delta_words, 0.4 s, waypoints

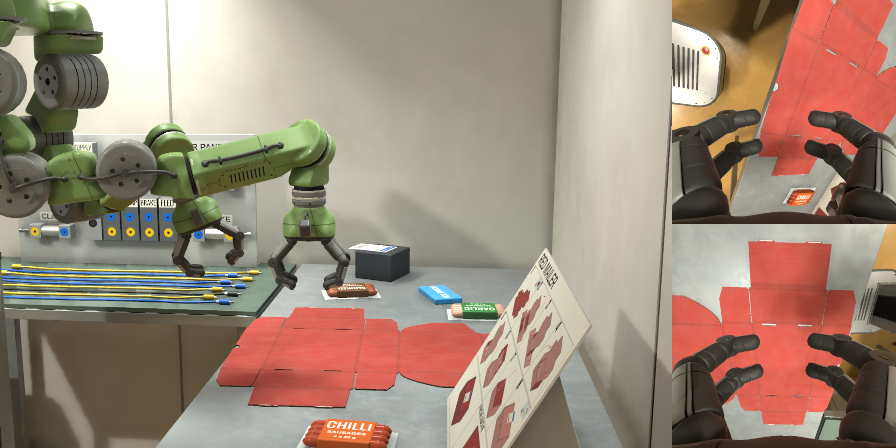R -48 367 1432, 0 100 0, -100 0 3, 47, tips 18 -31 131, 18 31 131, -18 31 131, -18 -31 131. L -234 364 1571, 31 95 9, 92 -33 21, 47, tips 18 31 130, 18 -31 131, -18 -31 131, -18 31 131. Base. Camera 531, 0 17 98, 100 1 0

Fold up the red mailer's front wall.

R near 1 tipaway 0 open 1t500500500i500500499m500500499r500500499 L near 2 tipaway 0 open 1t500500500i500500500m500500500r500500500 B535580479
